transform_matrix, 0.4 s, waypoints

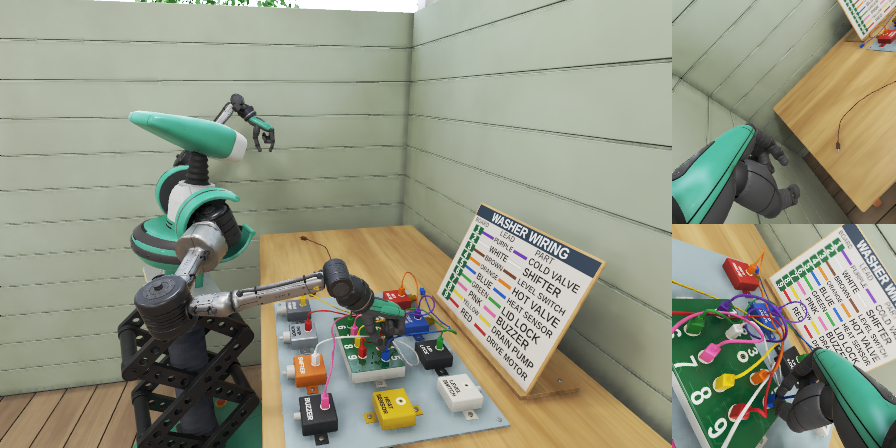R 304 -614 72, 7 -17 -98, 99 9 6, 0, tips 15 39 123, 17 56 125, 6 44 66, -10 42 58, -21 41 52. L 423 387 379, 0 -1 -100, -85 52 0, 16, tips 15 -25 124, 16 -68 125, 7 -43 74, -10 -40 65, -21 -39 60. Base. Camera -156 -1183 594, 48 82 -32, 86 -51 0
right matrix: -0.082 0.994 0.072 0.304 0.981 0.093 -0.170 -0.614 -0.176 0.056 -0.983 0.072; gripper: 0.000; thumb: 0.015 0.039 0.123; index: 0.017 0.056 0.125; middle: 0.006 0.044 0.066; ring: -0.010 0.042 0.058; little: -0.021 0.041 0.052
left matrix: -0.524 -0.852 -0.002 0.423 -0.852 0.524 -0.009 0.387 0.008 -0.003 -1.000 0.379; gripper: 0.016; thumb: 0.015 -0.025 0.124; index: 0.016 -0.068 0.125; middle: 0.007 -0.043 0.074; ring: -0.010 -0.040 0.065; little: -0.021 -0.039 0.060
base: 0.000 0.000 0.000

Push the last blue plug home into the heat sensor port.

right matrix: -0.092 0.996 0.007 0.303 0.980 0.092 -0.179 -0.612 -0.179 -0.009 -0.984 0.086; gripper: 0.016; thumb: 0.015 0.026 0.124; index: 0.015 0.069 0.125; middle: 0.006 0.044 0.073; ring: -0.010 0.041 0.065; little: -0.021 0.039 0.059
left matrix: -0.524 -0.852 -0.002 0.423 -0.852 0.524 -0.008 0.386 0.008 -0.002 -1.000 0.380; gripper: 0.015; thumb: 0.016 -0.026 0.124; index: 0.015 -0.069 0.125; middle: 0.006 -0.043 0.074
